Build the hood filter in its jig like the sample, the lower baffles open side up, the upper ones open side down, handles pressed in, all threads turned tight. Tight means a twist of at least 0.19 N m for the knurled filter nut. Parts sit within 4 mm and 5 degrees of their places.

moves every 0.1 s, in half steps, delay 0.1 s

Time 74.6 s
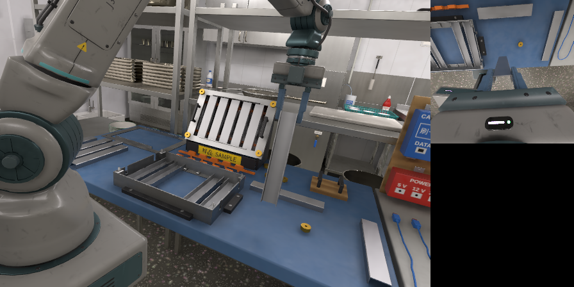C519 R546533395495599491591500458040e481454348

R416512567482502508500
R416514564483500509500
R416514564482500510500
R417512565482502510500
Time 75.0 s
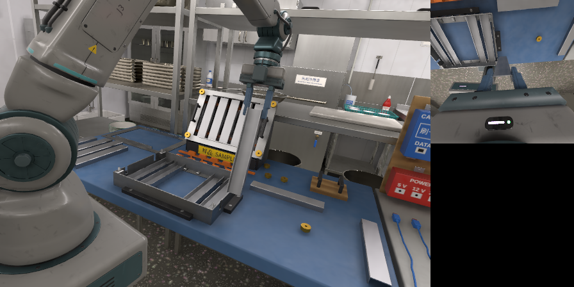C519 R528536409489597477590500457040e479455357

R417512565482502510500
R416512564483502509500
R419512562483502509500
R431510554484502507500
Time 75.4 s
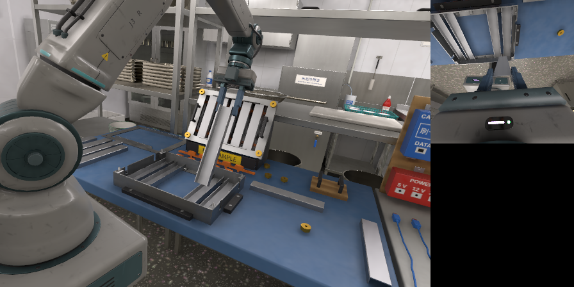C519 R509538423482592464590500456040e479460370

R444508544487502506500
R461504530492500505500
R475502518495500504500
R489502507
